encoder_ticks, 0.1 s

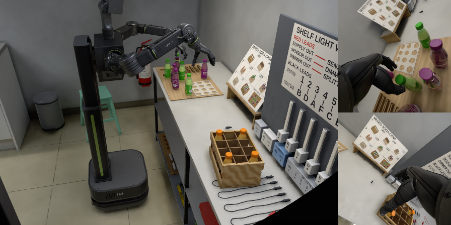R joints 154 72 -128 89 98 -78 14, 500 -445 1250, 0 0 -100, 100 -1 0, 81, tips 13 -10 103, 18 89 104, 3 90 105, -11 90 102, -24 88 86. L joints 91 62 -95 91 99 -50 -15, 577 283 1007, -1 1 -100, -77 64 1, 50, tips 13 -8 105, 20 -71 106, 5 -71 106, -9 -33 56, -18 -33 50. Torso joints 745. Base. Camera 41 -1751 1806, 18 83 -52, 98 -22 -1
3796,2864,594,3061,3167,1161,2209,81,13,-10,103,18,89,104,3,90,105,-11,90,102,-24,88,86,3086,2755,964,3078,3180,1479,1875,50,13,-8,105,20,-71,106,5,-71,106,-9,-33,56,-18,-33,50,745,0,0,2048

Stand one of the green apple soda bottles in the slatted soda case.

3797,2864,594,3061,3167,1160,2209,81,13,-10,103,18,89,104,3,90,105,-11,90,102,-24,88,86,3086,2756,964,3079,3179,1479,1876,50,13,-8,105,20,-71,106,5,-70,106,-9,-34,55,-18,-33,49,745,0,0,2048
